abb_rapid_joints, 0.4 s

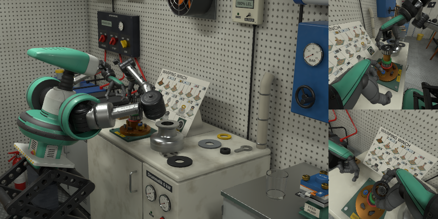R joints 120 41 -72 120 81 -84 77, 475 -6 1002, -6 26 -96, 99 16 -2, 51, tips 15 12 124, 24 78 125, 6 78 125, -10 43 56, -22 41 51. L joints 76 63 -37 114 121 -78 10, 436 128 966, -44 -39 -80, -64 77 -3, 44, tips 15 -7 120, 15 -87 121, 7 -43 74, -10 -40 66, -21 -39 60. Torso joints 118. Base. Camera -666 -1875 1595, 55 78 -29, 82 -58 0
T_ROB_R: MoveAbsJ [119.9,41.3,-71.6,120.5,81.3,-83.8,77.0], vmax, fine, tool0;
T_ROB_R: g_MoveTo 51.0;
T_ROB_R: Set_thumb [14.7,11.9,124.4];
T_ROB_R: Set_index [23.7,78.3,125.4];
T_ROB_R: Set_middle [6.4,77.6,125.2];
T_ROB_R: Set_ring [-10.0,43.2,55.5];
T_ROB_R: Set_little [-21.8,41.3,50.8];
T_ROB_L: MoveAbsJ [76.4,63.4,-37.5,114.2,120.7,-77.9,10.2], vmax, fine, tool0;
T_ROB_L: g_MoveTo 43.6;
T_ROB_L: Set_thumb [15.0,-6.5,120.0];
T_ROB_L: Set_index [15.2,-87.0,121.3];
T_ROB_L: Set_middle [6.5,-43.2,74.1];
T_ROB_L: Set_ring [-9.9,-40.0,65.9];
T_ROB_L: Set_little [-21.0,-38.7,59.8];
Set_torso [118.5];
Set_base [0.0,0.0,0.0];

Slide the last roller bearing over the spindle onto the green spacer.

T_ROB_R: MoveAbsJ [118.9,41.7,-72.2,121.5,80.0,-83.1,77.6], vmax, fine, tool0;
T_ROB_R: g_MoveTo 36.1;
T_ROB_R: Set_thumb [15.7,30.9,121.5];
T_ROB_R: Set_index [22.7,69.0,124.3];
T_ROB_R: Set_middle [6.3,68.3,123.2];
T_ROB_R: Set_ring [-10.1,43.5,55.3];
T_ROB_R: Set_little [-21.4,41.3,50.8];
T_ROB_L: MoveAbsJ [76.4,63.5,-37.4,114.2,120.8,-77.9,10.1], vmax, fine, tool0;
T_ROB_L: g_MoveTo 43.4;
T_ROB_L: Set_thumb [14.9,-6.5,119.8];
T_ROB_L: Set_index [15.2,-86.3,121.3];
T_ROB_L: Set_middle [6.5,-43.3,74.2];
T_ROB_L: Set_ring [-9.9,-40.6,65.6];
T_ROB_L: Set_little [-20.8,-38.6,59.9];
